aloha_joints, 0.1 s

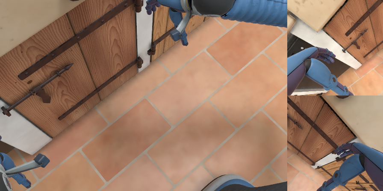R joints 50 39 -45 118 29 -90 51, 708 -176 693, 0 0 -100, 100 0 0, 116, tips 15 -27 139, 23 111 142, 6 111 142, -11 111 137. L joints 25 25 -1 121 23 -97 14, 672 352 693, 0 0 -100, -100 0 0, 115, tips 15 27 139, 21 -111 142, 5 -94 141, -11 -101 138. Torso joints 220. Camera 393 182 1427, 26 -22 -94, -65 -76 0
[0.441, 0.440, -0.026, 2.113, 0.401, -1.686, 0.244, 0.99, 0.015, 0.027, 0.139, 0.021, -0.111, 0.142, 0.005, -0.094, 0.141, -0.011, -0.101, 0.138, 0.867, 0.679, -0.790, 2.053, 0.500, -1.571, 0.897, 1.00, 0.015, -0.027, 0.139, 0.023, 0.111, 0.142, 0.006, 0.111, 0.142, -0.011, 0.111, 0.137, 0.220]

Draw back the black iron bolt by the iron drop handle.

[0.442, 0.440, -0.026, 2.111, 0.401, -1.684, 0.243, 0.74, 0.015, 0.027, 0.139, 0.015, -0.111, 0.142, 0.006, -0.036, 0.091, -0.010, -0.034, 0.088, 0.867, 0.678, -0.790, 2.051, 0.499, -1.569, 0.896, 1.00, 0.015, -0.027, 0.139, 0.023, 0.111, 0.142, 0.006, 0.111, 0.142, -0.011, 0.111, 0.137, 0.220]
